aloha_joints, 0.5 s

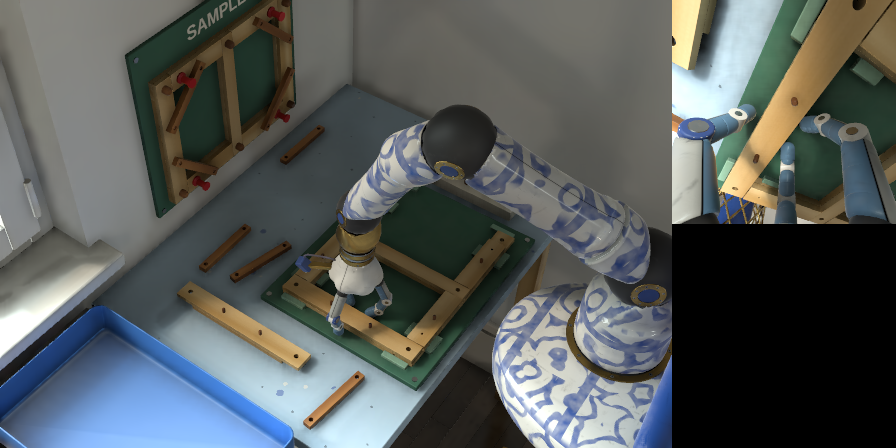R joints -30 49 -23 109 41 30 67, 487 98 14, 0 4 -100, 1 -100 -4, 50, tips 0 -44 147, 20 18 144, -21 18 144. Torso joints 549. Base. Camera -116 966 1352, 41 -55 -72, -80 -59 0
[-0.530, 0.856, -0.404, 1.908, 0.722, 0.521, 1.171, 0.35, 0.000, -0.044, 0.147, 0.020, 0.018, 0.144, -0.021, 0.018, 0.144, 0.549, 0.000, 0.000, 0.000]

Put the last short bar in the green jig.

[-0.536, 0.845, -0.412, 1.910, 0.716, 0.530, 1.177, 0.54, 0.000, -0.045, 0.147, 0.042, 0.023, 0.147, -0.043, 0.023, 0.147, 0.549, 0.000, 0.000, 0.000]
